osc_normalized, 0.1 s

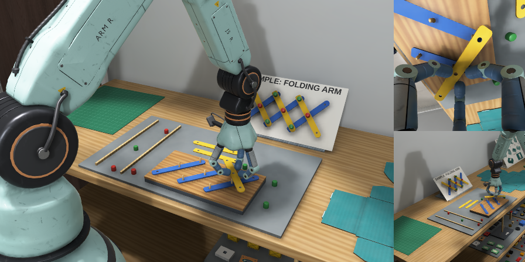R 416 -150 59, 0 0 -100, 65 -76 0, 21, tips 0 -20 133, 15 10 132, -15 10 131. Base. Camera -335 -472 618, 76 44 -47, 49 -87 -1

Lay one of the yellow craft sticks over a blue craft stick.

[0.000, 0.000, 0.000, 0.000, 0.000, 0.000, 0.91, 0.000, 0.000, 0.000, 0.000, 0.000, 0.000, 0.000, 0.000, 0.000, 0.000, 0.000, 0.000]
